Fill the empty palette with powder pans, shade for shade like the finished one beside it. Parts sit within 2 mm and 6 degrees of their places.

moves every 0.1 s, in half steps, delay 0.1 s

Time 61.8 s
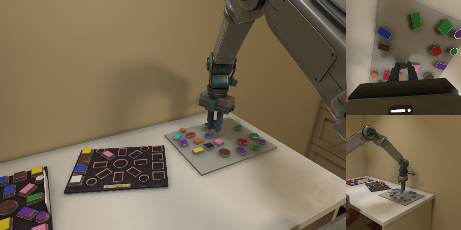C526 R533605436500600500579501439021e538492366

R405496478499478499500
R401500476500478500500
R401500476501476501500
R401500476501476501500
R398500476500476500500
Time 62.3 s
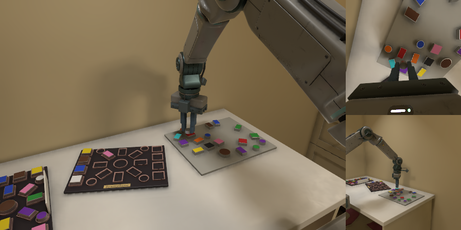C526 R511604431500600500589500455021e529493363

R398500476500478500500
R400500478500478500500
R400500478500476500500
R401500476499476501500
R400500475500478503500
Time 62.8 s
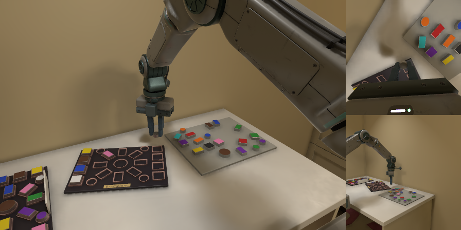C526 R481604424500600500597500477021e515500358

R401500476501478501500
R400502478500476500500
R400506478500476500500
R403508478500478500500
R417508481501480501500
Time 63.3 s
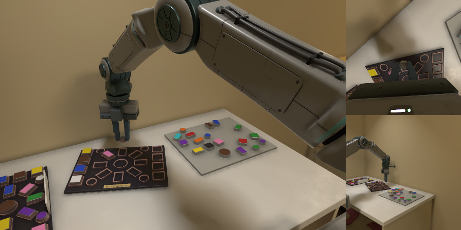C526 R454605418500600500600500498021e504513355

R435512485501482501500
R461510491499486501500
R479506496
R492502500500498500500
hold
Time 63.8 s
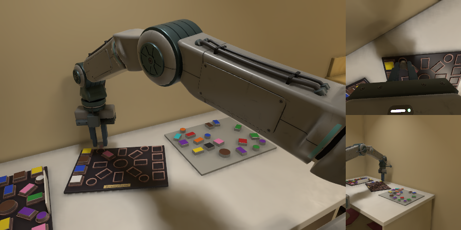C526 R441607415500600500599500510021e500522355

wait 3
R500500500
hold
hold
R500510500
R500522497
R500524497
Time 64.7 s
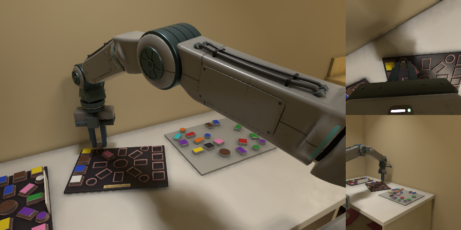C526 R441609415500600500599500510021e499524355

R500516500
R500510500
R500508500
R500506500
hold
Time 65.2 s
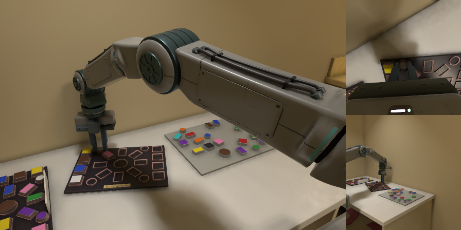C526 R441612415500600500599500511021e499525355

hold
R500502500500500500510
R500502500500500500508
hold
hold
hold
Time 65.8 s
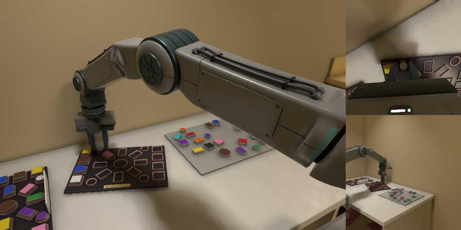C526 R441612415500600500599500511029e499525355

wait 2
R500484500
R504468501500502500500
R520464503500510500500
R542472506500520500500
R568484512500528500500
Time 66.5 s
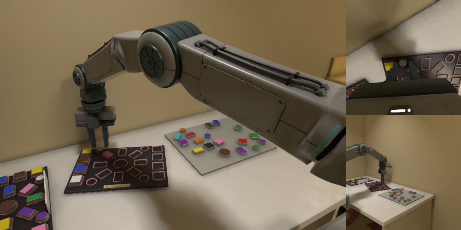C526 R442607415500600500600500508029e500521355

R589494514500532500500
R602500515500534500500
R606500517500534500500
R607498518499534499500
R606498517499534499500
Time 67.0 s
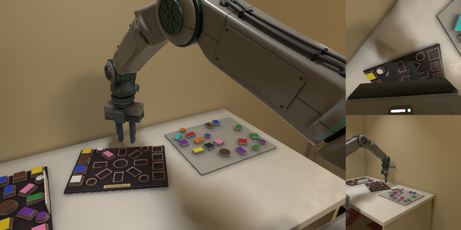C526 R468605419499600500597501476029e512501356

R606500517500534500500
R607500518500536500500
R607500518499536499500
R607502518500534497500
R606504517501534499500
